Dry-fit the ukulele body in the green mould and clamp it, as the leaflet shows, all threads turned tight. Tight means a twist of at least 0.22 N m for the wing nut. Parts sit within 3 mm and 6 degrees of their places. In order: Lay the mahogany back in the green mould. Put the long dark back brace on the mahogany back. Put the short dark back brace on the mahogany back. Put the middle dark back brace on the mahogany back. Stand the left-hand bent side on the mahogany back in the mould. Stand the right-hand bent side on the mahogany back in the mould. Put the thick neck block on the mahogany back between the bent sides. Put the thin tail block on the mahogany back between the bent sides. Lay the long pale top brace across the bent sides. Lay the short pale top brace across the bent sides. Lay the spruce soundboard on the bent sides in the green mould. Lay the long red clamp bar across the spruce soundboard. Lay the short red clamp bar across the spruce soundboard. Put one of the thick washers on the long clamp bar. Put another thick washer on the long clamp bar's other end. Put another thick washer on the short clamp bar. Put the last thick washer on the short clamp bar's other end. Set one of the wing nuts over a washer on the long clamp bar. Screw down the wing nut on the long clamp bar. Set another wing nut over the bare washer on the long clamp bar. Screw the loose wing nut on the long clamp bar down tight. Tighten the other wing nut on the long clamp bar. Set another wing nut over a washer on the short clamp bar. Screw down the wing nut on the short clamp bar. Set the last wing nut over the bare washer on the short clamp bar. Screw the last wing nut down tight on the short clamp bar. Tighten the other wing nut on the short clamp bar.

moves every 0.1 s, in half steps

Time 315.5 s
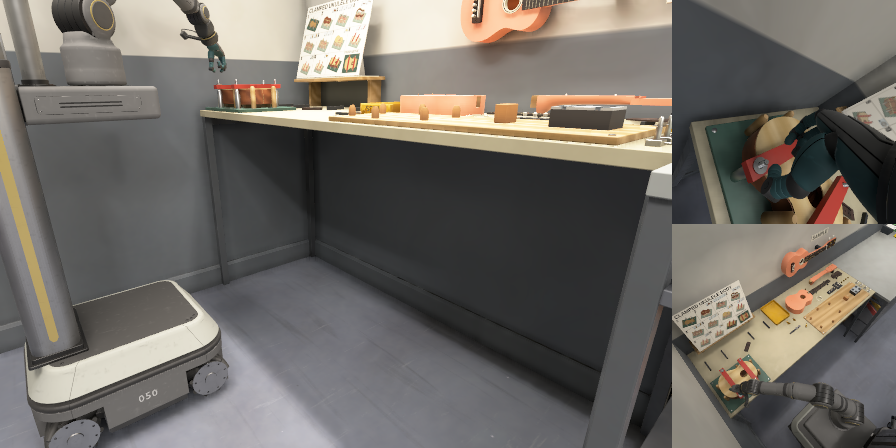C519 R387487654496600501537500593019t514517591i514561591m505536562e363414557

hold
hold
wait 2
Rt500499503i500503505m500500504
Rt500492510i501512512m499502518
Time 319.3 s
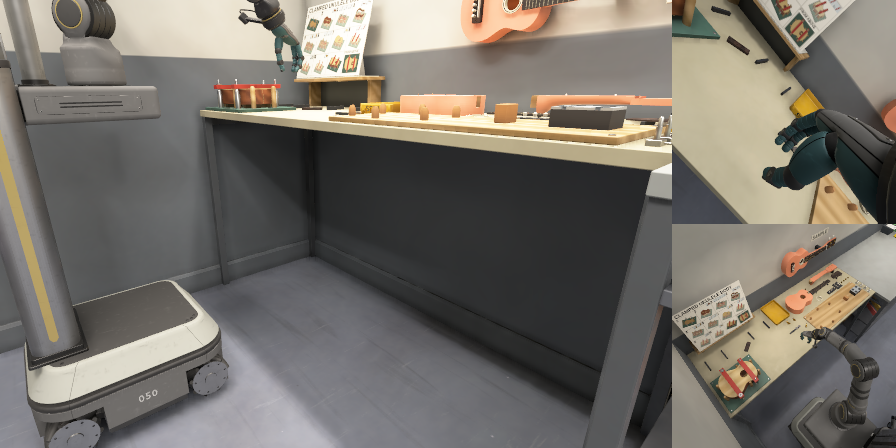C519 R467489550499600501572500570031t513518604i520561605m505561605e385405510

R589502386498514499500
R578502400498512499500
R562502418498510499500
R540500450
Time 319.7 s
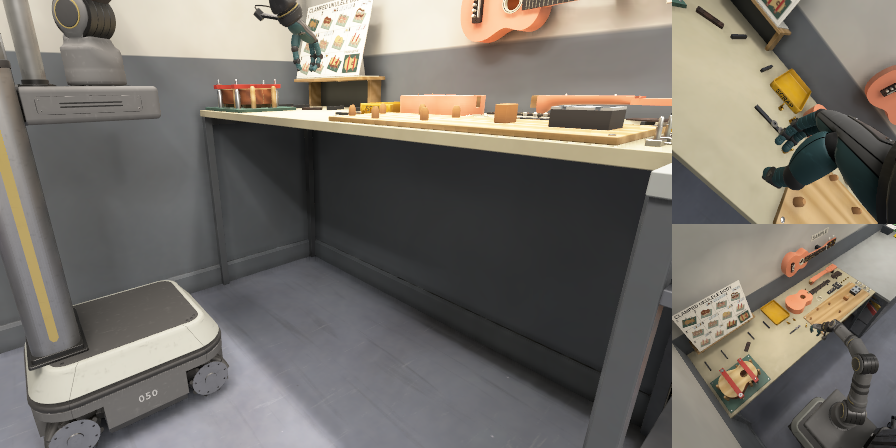C519 R481489531499600500577500564031t513518604i520561605m505561605e392410506

R520500475
hold
R501500498
hold
hold
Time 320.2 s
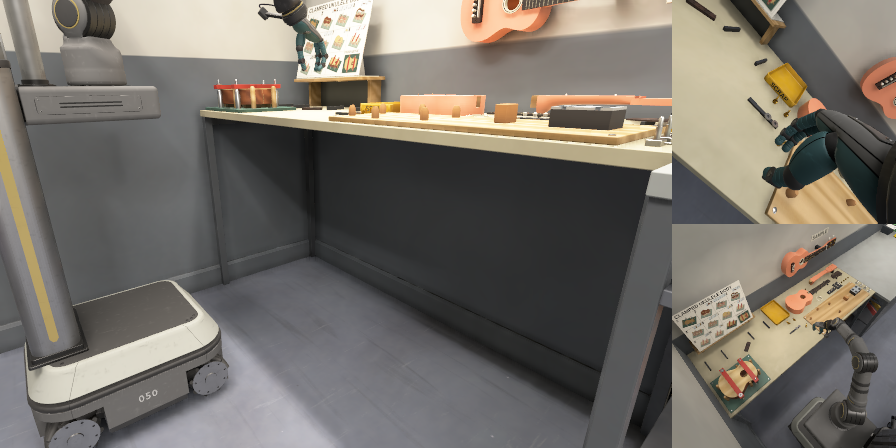C519 R484489527500600500578500563031t513518604i520561605m505561605e394412505

hold
hold
R501500503
R500500504
hold
R499500502
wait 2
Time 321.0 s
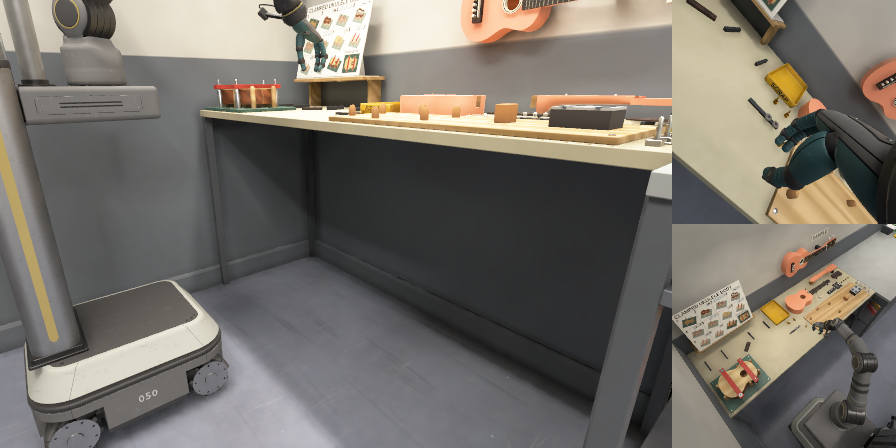C519 R484489528500600500578500563031t513518604i520561605m505561605e393412505

B504501500
B514502500
B529505500
B543507499
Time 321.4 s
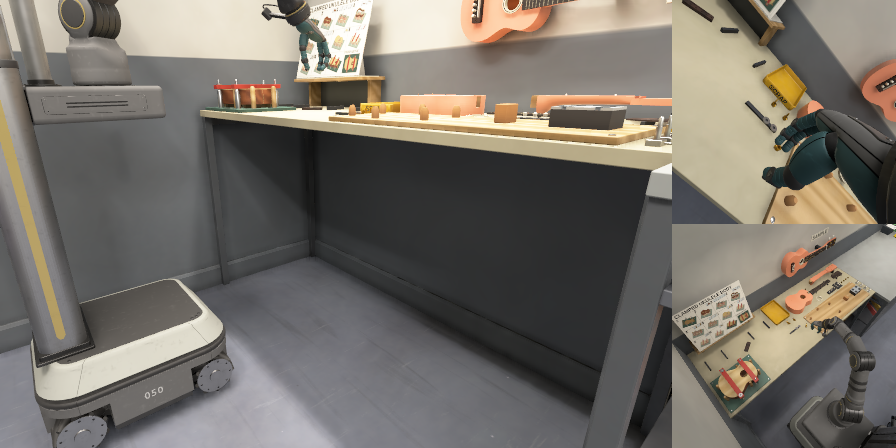C519 R487489532500600500578500563031t513518604i520561605m505561605e398412509

B552509499
B556509499
B555509500
B549508500
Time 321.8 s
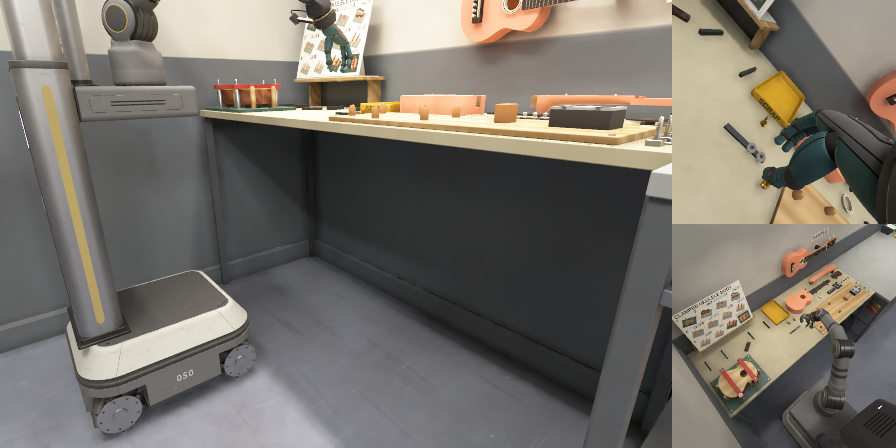C519 R504489549500600500578500563031t513518604i520561605m505561605e413412527

B539506499
B525504499
hold
hold
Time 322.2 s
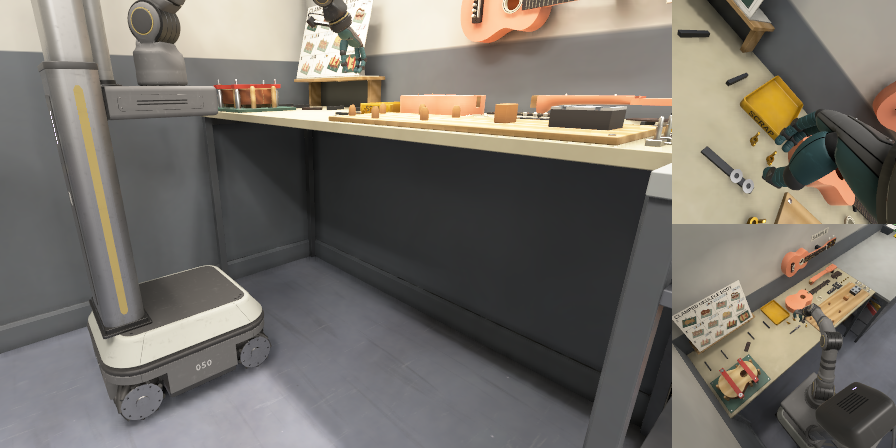C519 R512490558499600500578501563031t513518604i520561605m505561605e421412535

hold
hold
hold
hold
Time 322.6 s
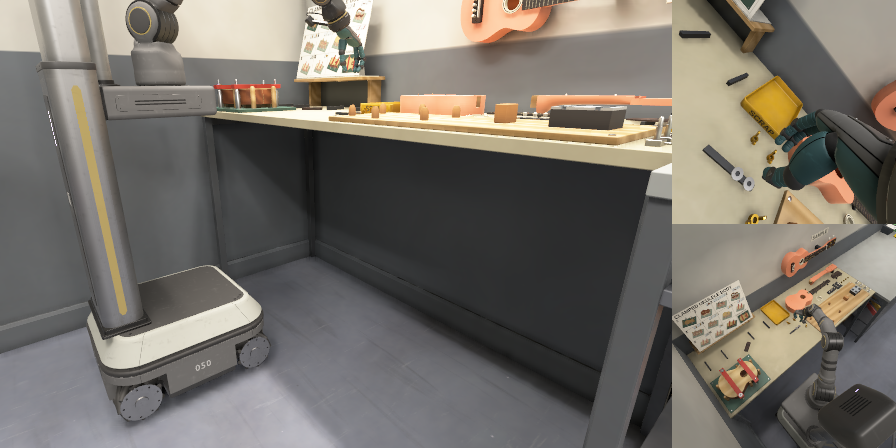C519 R511489558500600500578500563031t513518604i520561605m505561605e421412535

hold
R502530501
R503562499
R503598499
R506616499
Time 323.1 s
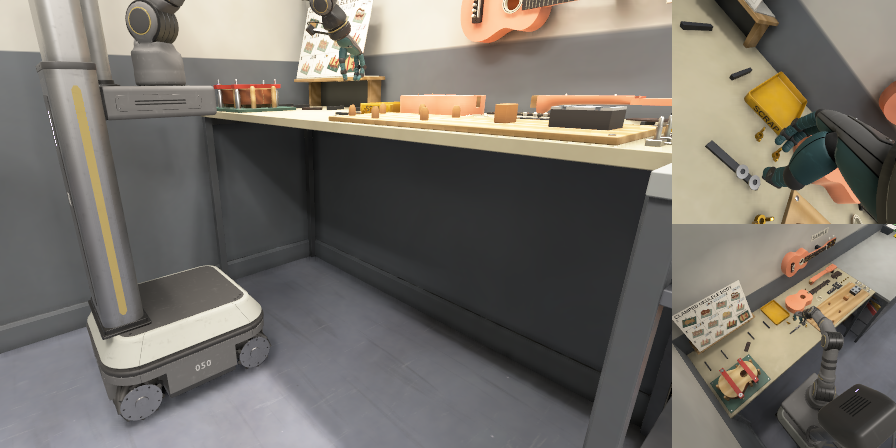C519 R512497557500600500578500563031t513518604i520561605m505561605e424415534

R503618499
R503606499
R500582500
R499558502
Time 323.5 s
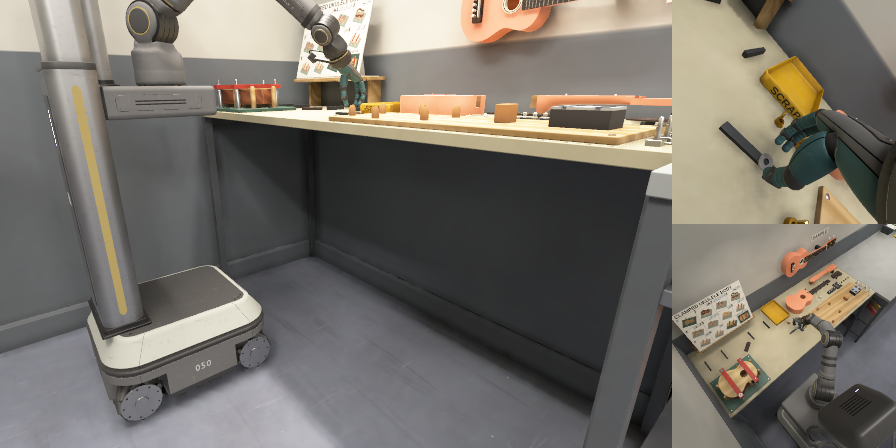C519 R512515557499600500578500563031t513518604i520561605m505561605e430423531

R500532500
hold
hold
hold
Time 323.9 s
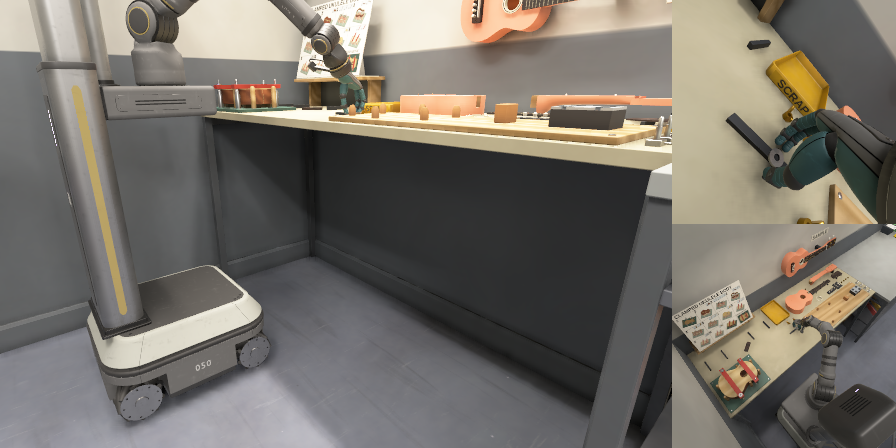C519 R512519557500600500578500563031t513518604i520561605m505561605e431425530

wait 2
Rt500503500i500497500m500497500
Rt500505500i500494500m500495500
Rm500495500
Rt500504500i500494500m500495500
Rt500504500i500494500m500495500
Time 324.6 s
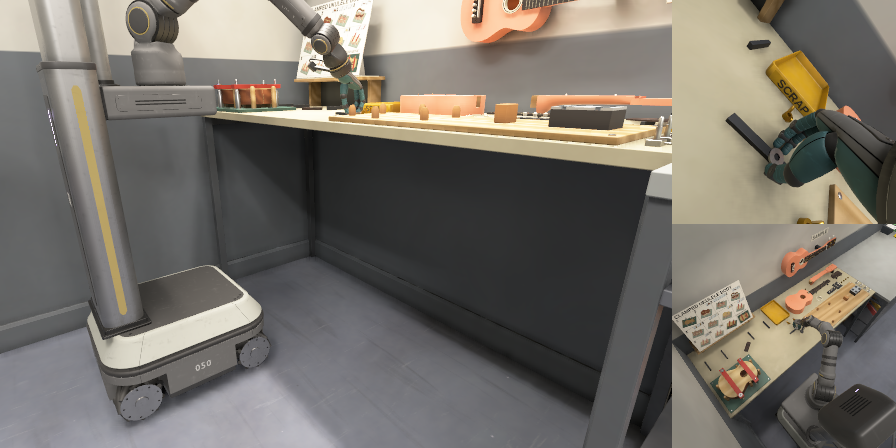C519 R512519557500600500578500563020t513522604i520555606m505556605e431425530

Ri500494500m500494500
Rt500499500i500499500m500494500
Rt500503499i500498499m500499499
Rt501508498i499497499m500498498
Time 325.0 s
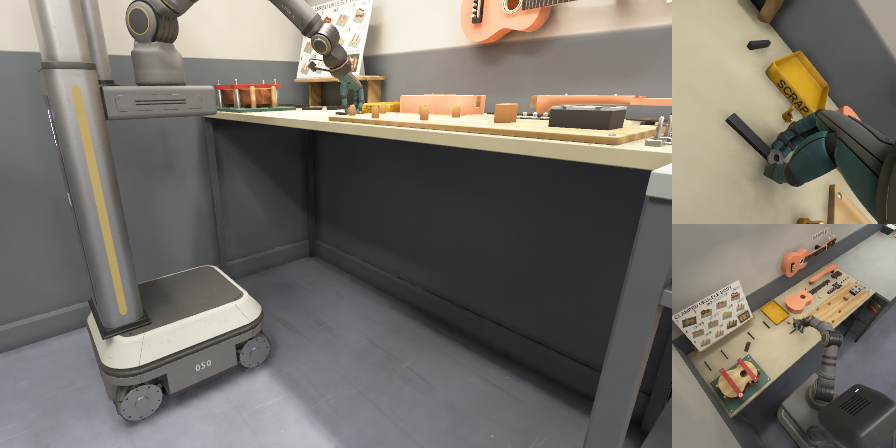C519 R512519557500600500578500563017t513522605i520552606m505552606e431425530

Rt501512497i499495498
Rt501508498i499496499
R500490500m500496499
R500480500
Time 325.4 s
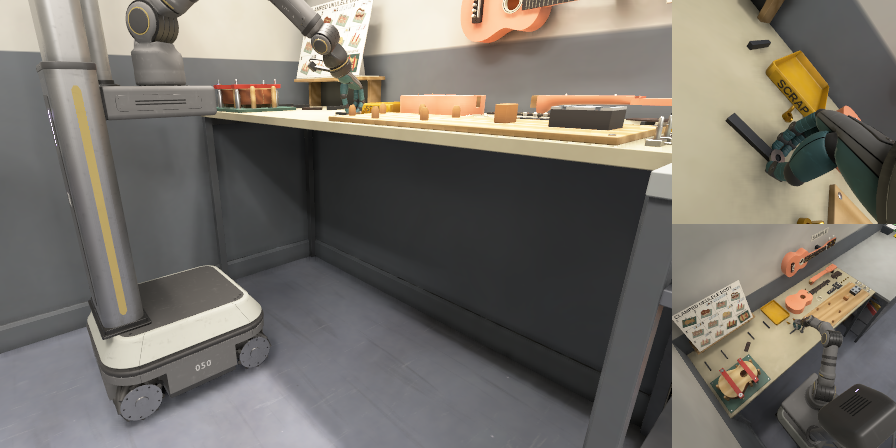C519 R512519557500600500578500563015t513525604i520551605m506553605e431425530

R500464500
R500458500
R500466500
R499480502500502500500t500508498i500496499m499495498
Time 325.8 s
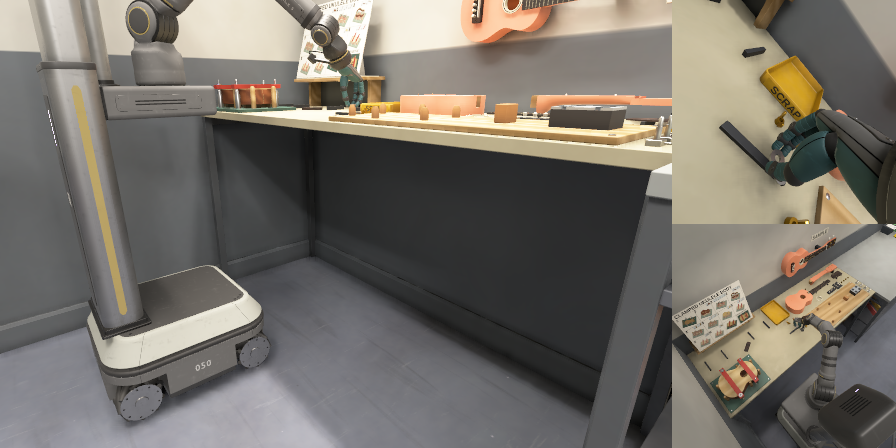C519 R512513557500600500578500563015t513525604i520551605m506553606e429422531

hold
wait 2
Rt500509498
hold
R501500498
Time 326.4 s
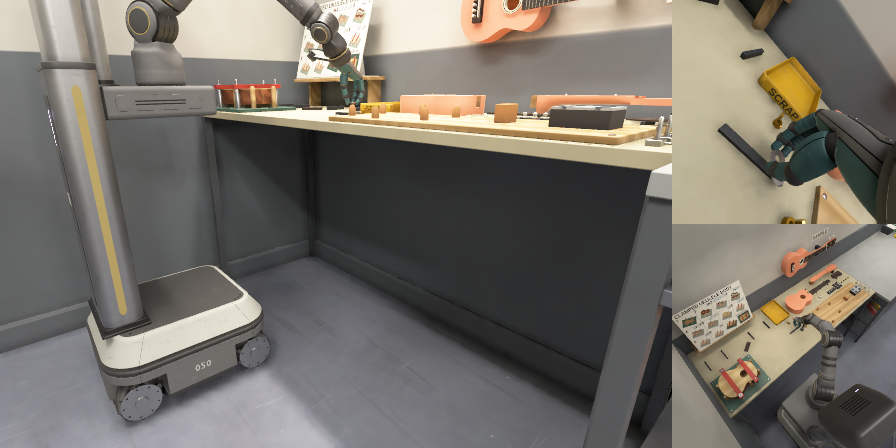C519 R512512557500600500578500562014t513525604i521550605m505553605e429421531

hold
Ri499496499m500495498
Rt500509497
Rt500510497
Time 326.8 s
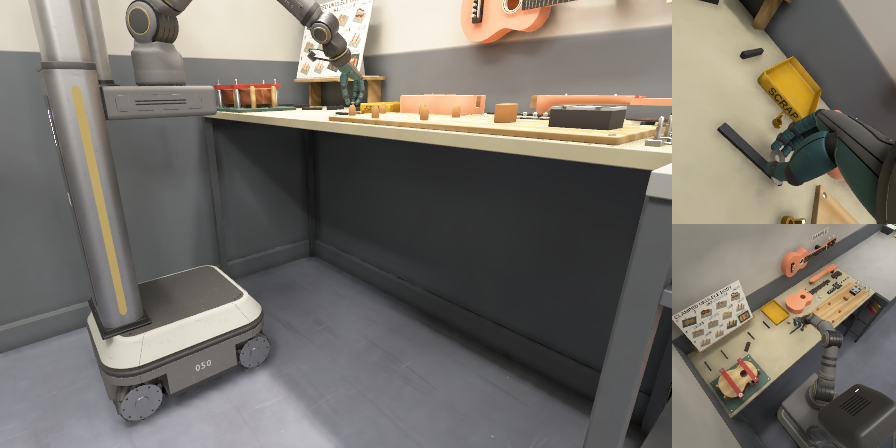C519 R512512557500600500578500562014t513525604i520550606m505553605e429421531

Rm500494497
hold
R498498503
R484490523
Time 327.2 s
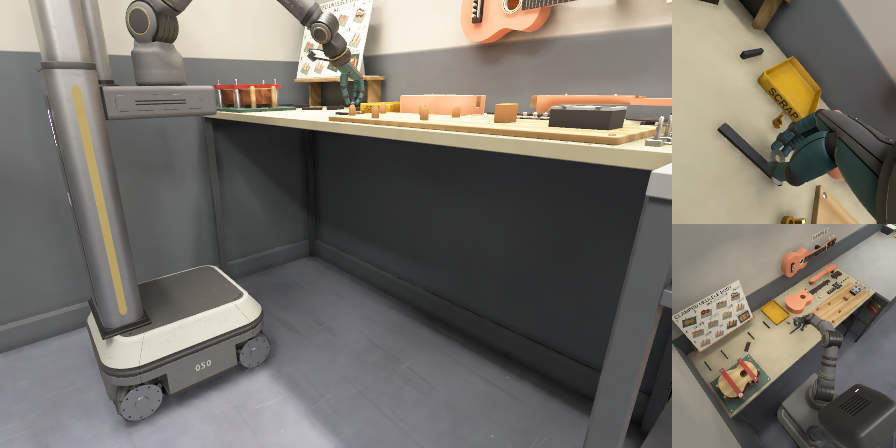C519 R512512557500600500578500562014t513525604i520550606m505552605e429421531

R466482547
R447474575
R432470594
R425470606498498499500
